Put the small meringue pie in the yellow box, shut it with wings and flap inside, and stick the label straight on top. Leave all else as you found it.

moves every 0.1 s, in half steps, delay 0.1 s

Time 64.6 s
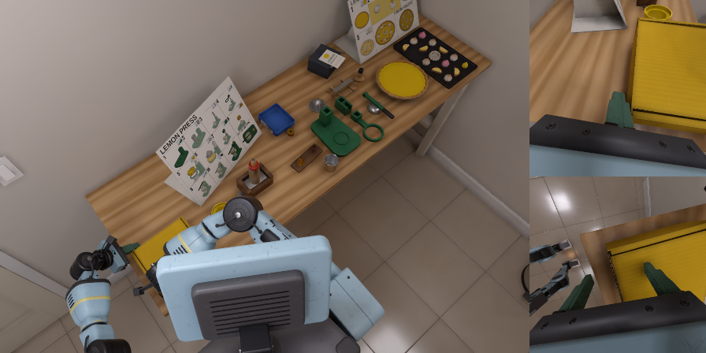C561 R419843339488598514439482577089e486756364 L385846375551566555561517423000e392799277

R503420512e524450509 L464442477497500503500
R513426519498500501491e531452515 L476442469492500508500
R522438534498500505500e546462530 L489438461486498513500
R530452548499498507482e556470539 L506438454481496517500
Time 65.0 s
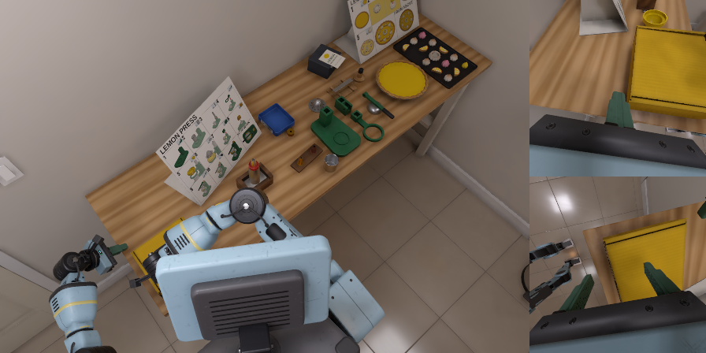C561 R420826341487598513439482577082e490747367 L378833370548570553561517423000e386794272

R537454558497498508500e567474543 L516432447477496521500
R542452565495498509492e579476546 L519424439474496525500
R544448570496498511500 L519416435473496527500
R546452574498498510491 L520418432470496526500
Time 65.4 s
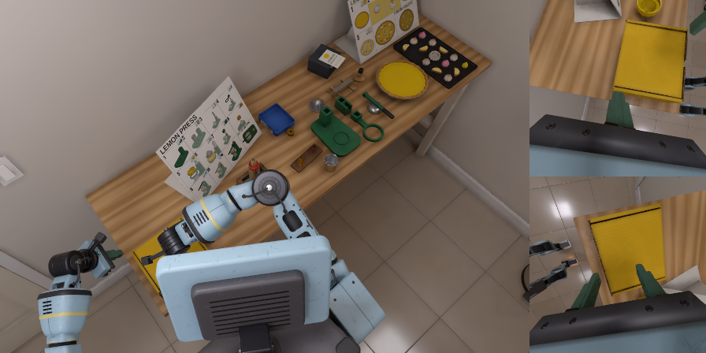C561 R429816355480598510439480576063e505740376 L381818357532586541562514422000e377784260

R546450574498498510500 L519414433470496526500
R545450572498498510491 L519414433470496526500
R545448572498498510500e584492522 L513436451477496521500
R545450572498498510500e582494517 L508470479
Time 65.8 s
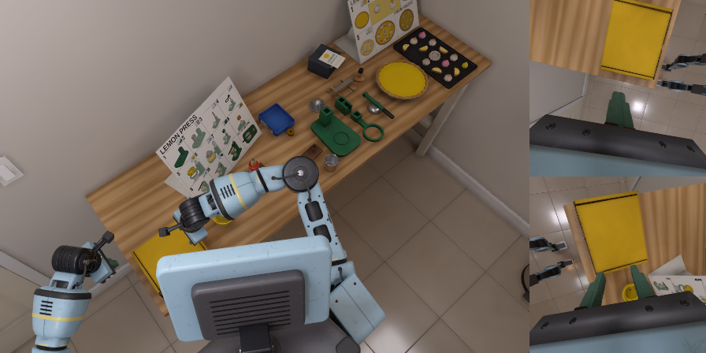C561 R439805371472596508439476576045e525739385 L385800343513597522562510423000e374770256

R532464554497498508500 L503496497
R513484525
hold
hold
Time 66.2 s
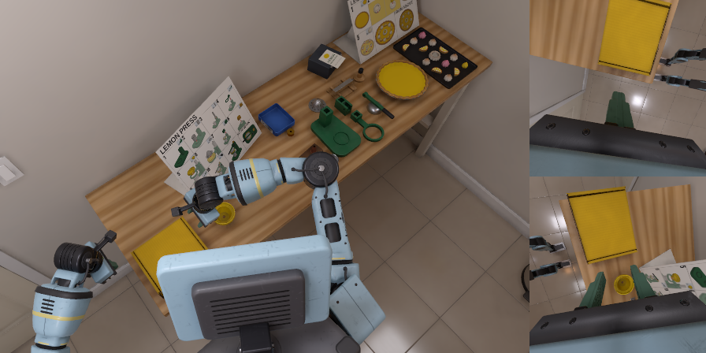C561 R444799380468595506439475576045e538739387 L386798341510598519563509422000e374767257

hold
hold
hold
R500500500 L501500502
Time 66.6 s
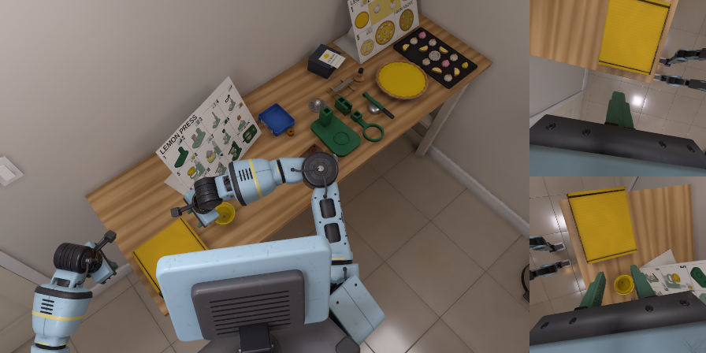C561 R444799380468595506440475576045e537739387 L386798341511598519562509422000e374767257

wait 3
B500499500
B501497500
B502494499
B504491498
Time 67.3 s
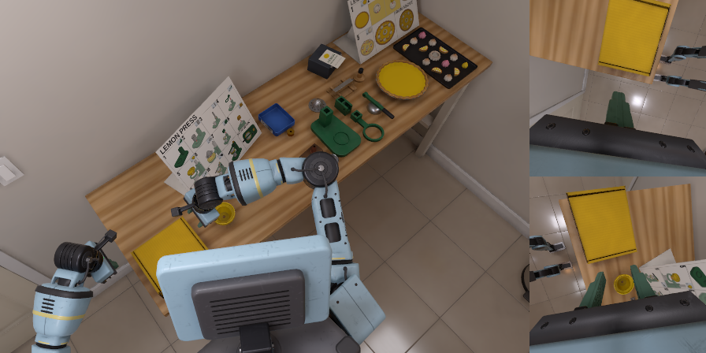C561 R445798380468595506440475576045e538739388 L386798342511597520562509422000e374767257

B505488498
B506486498
B506483497
B507480496
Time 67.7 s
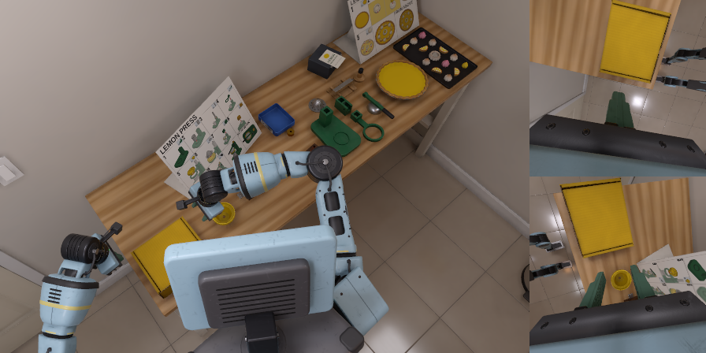C561 R448798386468595506440475576045e541739392 L390798348511597519562509422000e376767263

R503500501 L503500501 B508478496
B510476496
B510473495
B511471495
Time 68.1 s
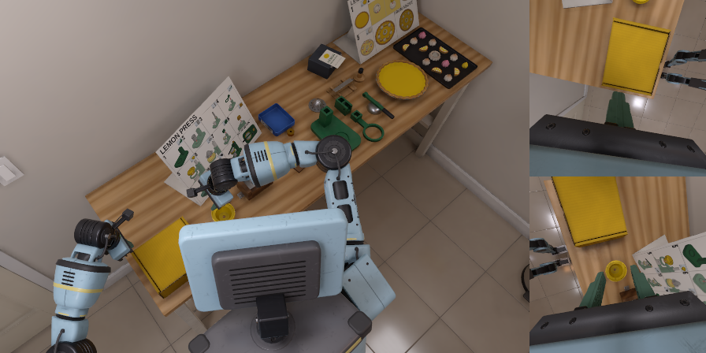C561 R455798396468595507441475577045e547739401 L396798359511597519561509421000e381767273

B512469495
B512467494
B513466494
B514465494
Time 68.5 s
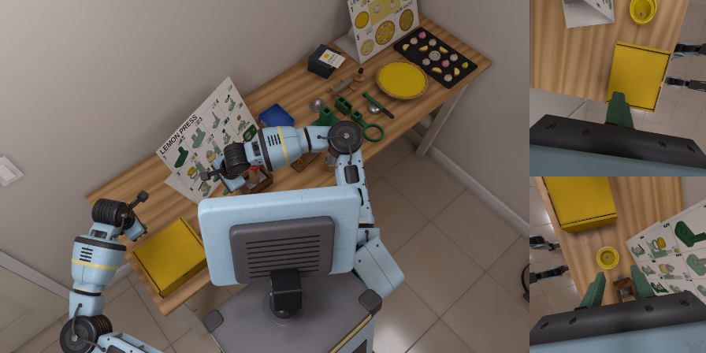C561 R465798410468595507442475578045e557738413 L405798374511598519560509420000e389767288

B514463494
B514462493
B514462493
B514461493
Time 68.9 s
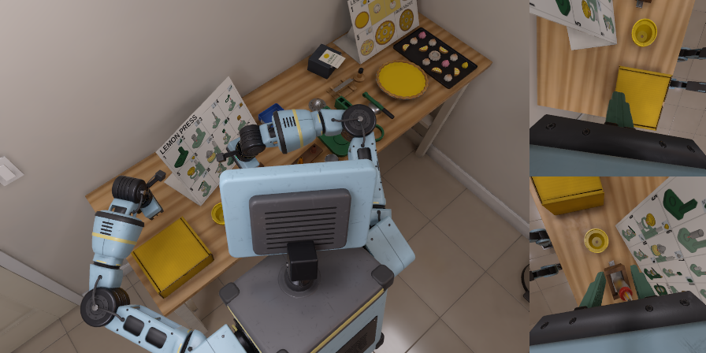C561 R476798426469595508444475579045e568739427 L416798391512598519558509419000e397767305

B515461494
B515461494
B515461493
B515461493
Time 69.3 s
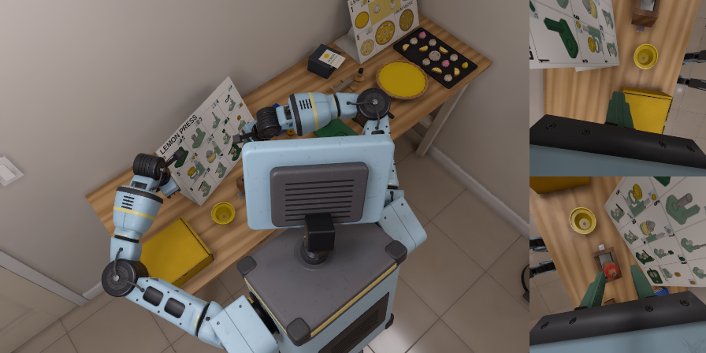C561 R488799443469595509446475580045e580739441 L427798409512598519556509418000e407767323

B515461493
B514462493
B514463494
B513465494
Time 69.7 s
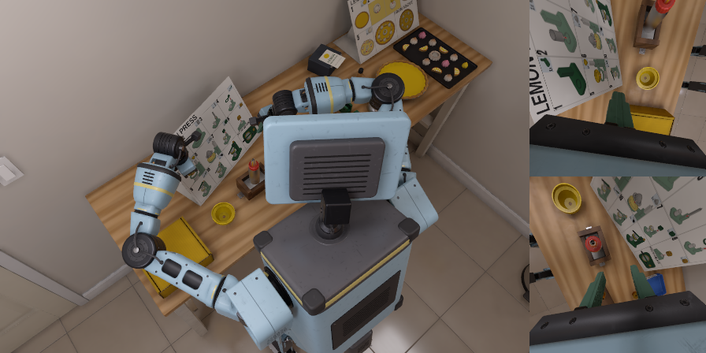C561 R501799459469595509447475581045e593739456 L439798427513598518555509417000e417767342

B513466494
B512467494
B512469495
B511471495
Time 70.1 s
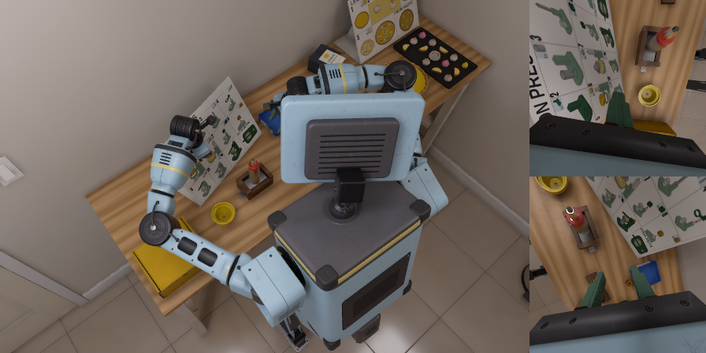C561 R512799473469595510449475582045e604739468 L450798442513598518553509416000e426767357

B510473495
B509475496
B509478496
B508480496
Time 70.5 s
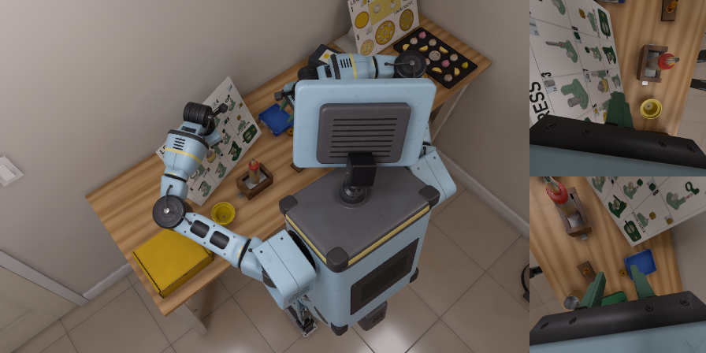C561 R521798484469595510450475583045e613739478 L458798453513598518552509415000e434767370

B507483497
B505485498
B504488498
B503491498
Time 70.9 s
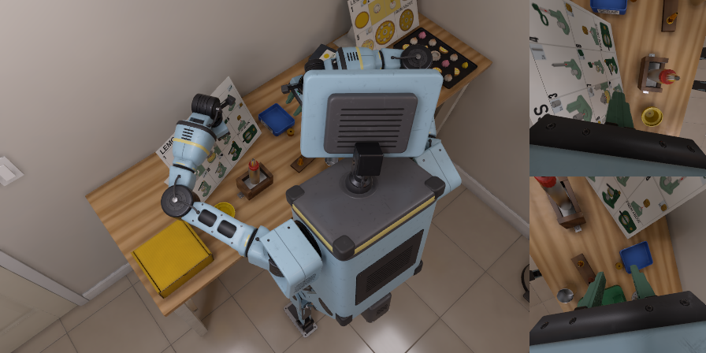C561 R526799490469595510451475583045e619739484 L463798461513598518551509415000e439767378

B503494499
hold
hold
hold
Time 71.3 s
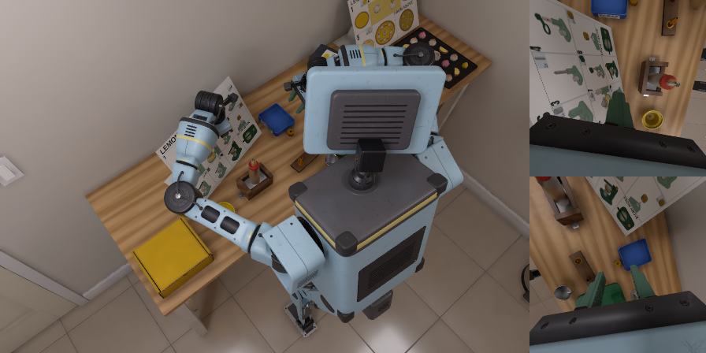C561 R528799493469595510451475583045e621739487 L465798463513598518551509414000e441767381

hold
hold
hold
hold
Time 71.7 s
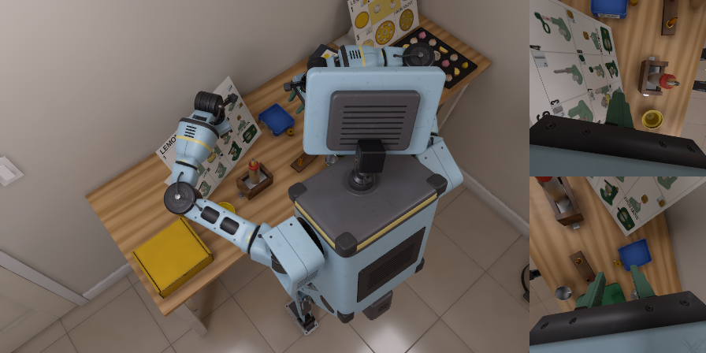C561 R528798492469595511451475583045e621739487 L465798462513598518551509414000e441767380

hold
R528504538507498501500
R555508576514494502500
R568510590517494504500e568522501
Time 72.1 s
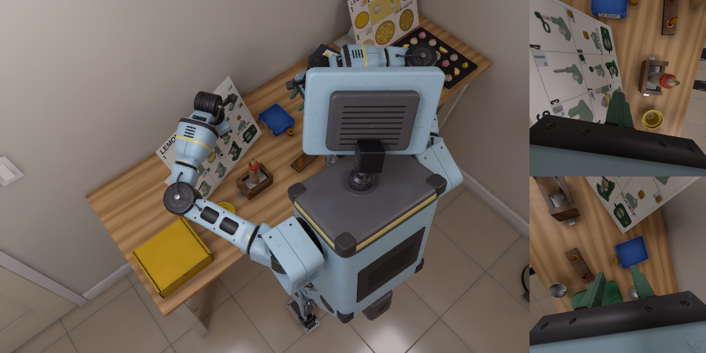C561 R532799498469594514450471582045e624739487 L464798462513597518551509414000e441767381

R566510591517494504500e564516496
R563508588518494501500
R563508588518494501500
R565510587519494503500
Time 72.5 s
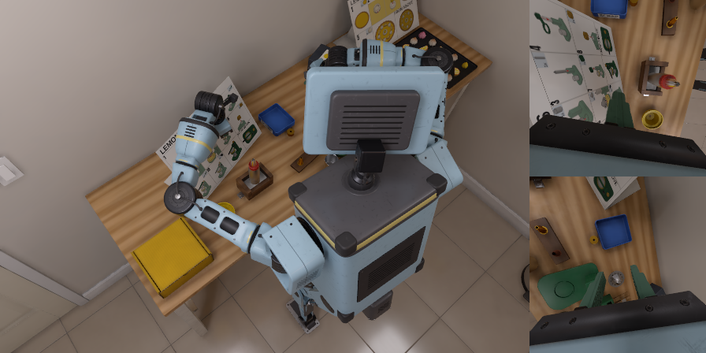C561 R546801517466591524447460575045e638744487 L465798462513597518551509414000e441767381

R565510589517494504500e551524491
R565508589517494504500e542520490
R564506590519494503500e537520490
R563506588519494503500e535518489
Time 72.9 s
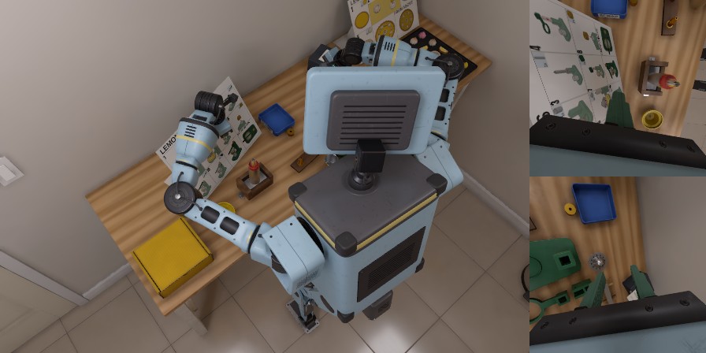C561 R560803537462586534444450566045e648750485 L465798463513597518551509414000e441767381

R565512587516494502500
R565508587516496502500
R565508587519496503500
R565506587519494503500
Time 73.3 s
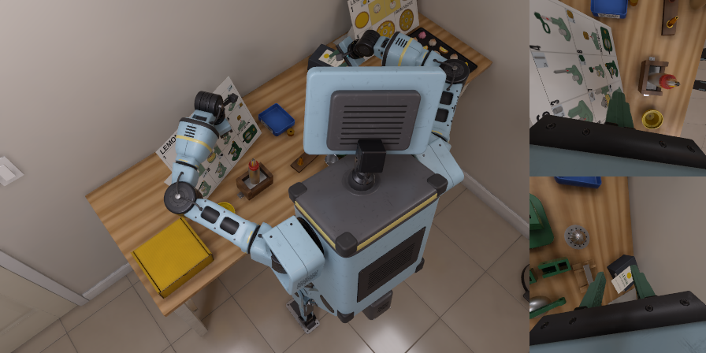C561 R574805556459581542443441557045e654754484 L465798463513598518551509414000e441767380

R563508588519494503500
R560512587519494503500e497522503
R558518582517494504500e490522507
R547528567515496504500e488526507
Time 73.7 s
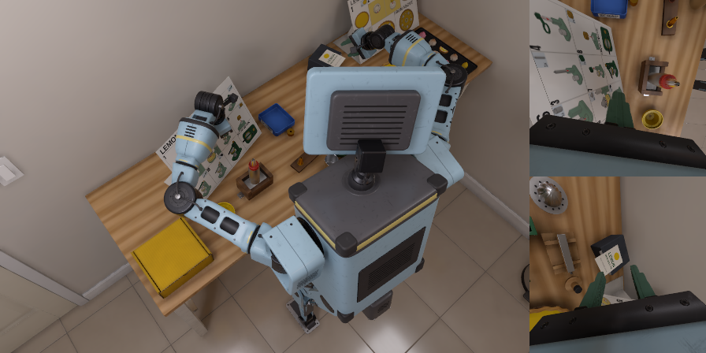C561 R588807576455574550441433546045e655760484 L465798463513598518551509414000e441767381

R534538553513498505500
R517554534511498504500
R505566522510500507500
R497576512506500508500
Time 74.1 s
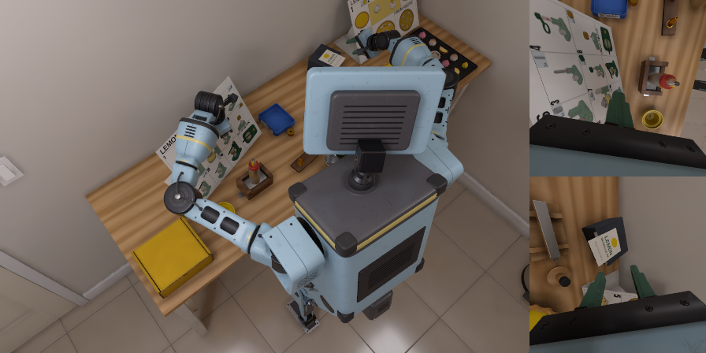C561 R594817586451567556443427538045e652767486 L465798463513598518551509414000e441767381

R494576507505500507500
R495548502504500505500
hold
hold
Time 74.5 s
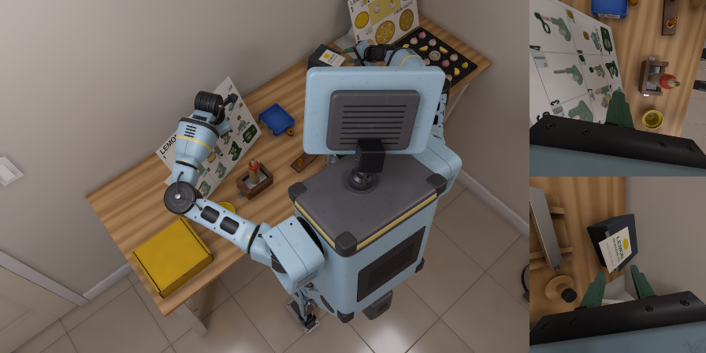C561 R593830587448563558447423536045e650776486 L465798463513598518551509414000e441767381

hold
R500502500
hold
R496510500501500502500
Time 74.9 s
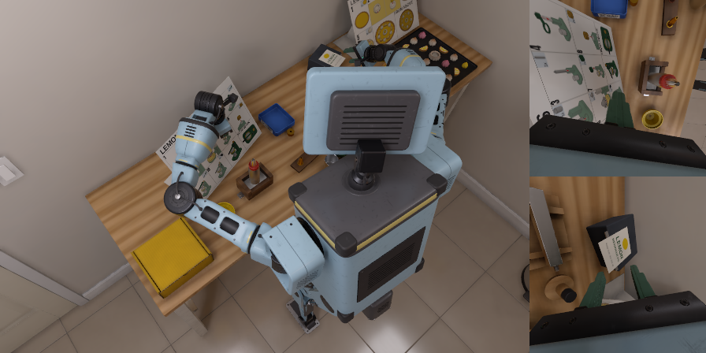C561 R593829587448563558447423536045e650776486 L465798463513598518551509414000e441767381

R488528499504502505500
R483540501506504508500
R479540503506504508500
R481530506505504507500
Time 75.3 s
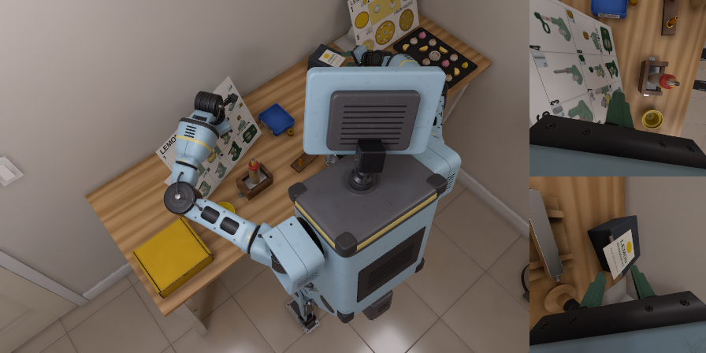C561 R590836587447559561451420534045e649780486 L465798462513598518551509414000e441767381

R479518511
R474508516501500502500
R474502516e461506511
R481502513e469500509
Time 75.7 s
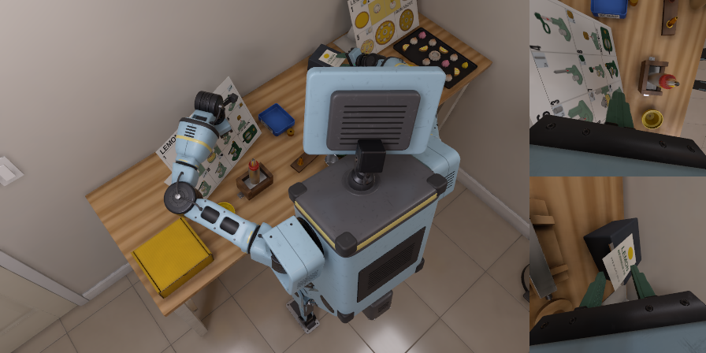C561 R585839590446557562453418534045e643785487 L465798462513598518551509414000e441767381

hold
hold
hold
R500500500
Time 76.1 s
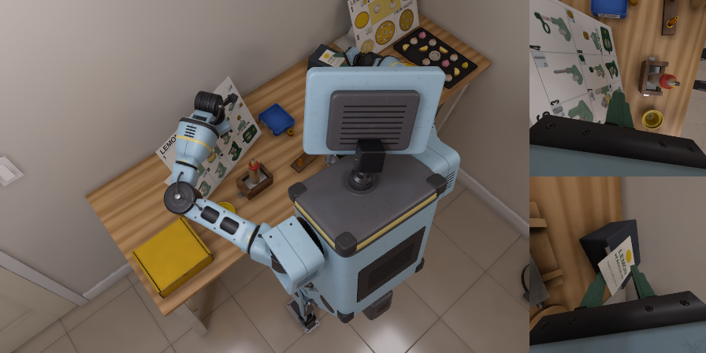C561 R583839591446557562453418533045e639785488 L465798463513598518551509414000e441767381

R500500500500500500460
R500500500500500500460
R498500501500500500461
R493498505
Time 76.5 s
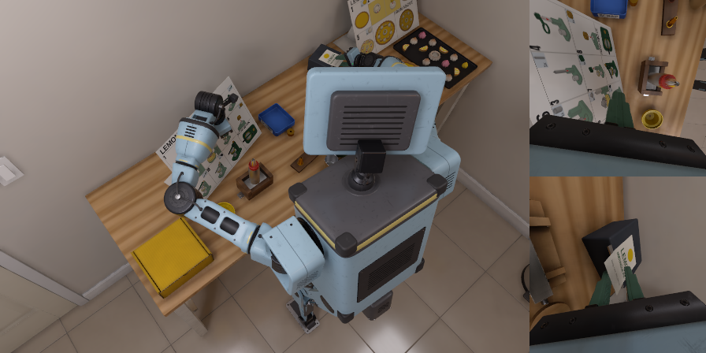C561 R584839590446557562453419534017e640785488 L465798462513597518551509414000e441767381

hold
hold
hold
hold
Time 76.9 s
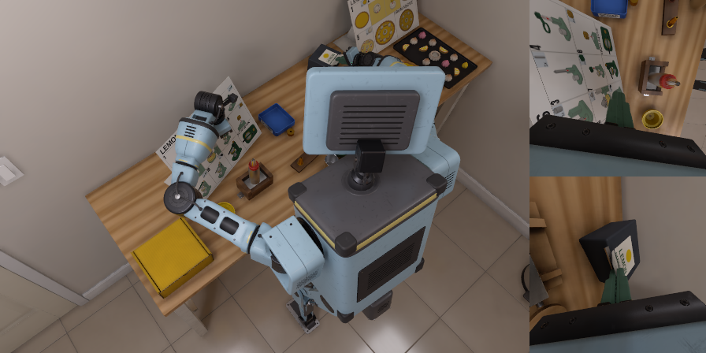C561 R583839591446557562453418533000e639785488 L465798462513598518551509414000e441767381

R498490501
R497480503
R497470503
R497468503
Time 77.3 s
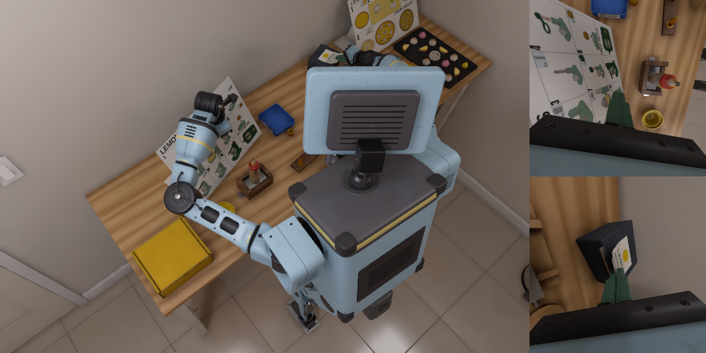C561 R583836592446557562453418534000e639784488 L465798463513598518551509414000e441767381

R495462504
R495456502
R498444501
R504432498
